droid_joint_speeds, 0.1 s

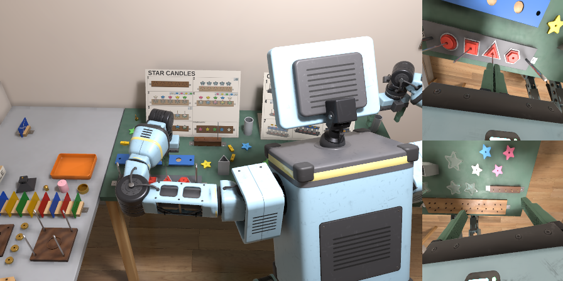R joints 137 81 -80 126 -70 111 -130, 351 -378 253, -1 0 -100, 0 -100 0, 110. L joints 111 78 -77 108 90 -96 14, 445 450 132, 0 0 -100, -26 -97 0, 2. Torso joints 383. Base. Camera -543 535 1164, 70 -19 -68, -24 -97 1

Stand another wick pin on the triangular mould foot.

[0.00, 0.00, 0.00, 0.00, 0.00, 0.00, 0.00, 0.00, 0.00, -0.01, 0.00, -0.01, 0.00, 0.00, -0.01, 0.87, 0.000, 0.000, 0.000, 0.00]
